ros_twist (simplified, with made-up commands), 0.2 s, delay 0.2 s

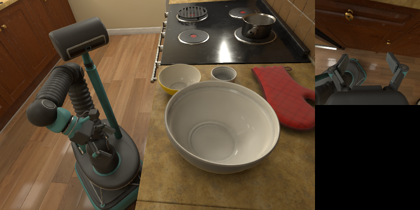R 345 29 840, 45 51 -73, 81 -58 10, 96. Camera 746 -34 1383, -58 39 -72, 63 77 -9

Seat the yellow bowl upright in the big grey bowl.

twist: {linear: {x: 0.000, y: 0.001, z: 0.039}, angular: {x: 0.00, y: 0.00, z: 0.00}}
gripper: {position: 0.096}
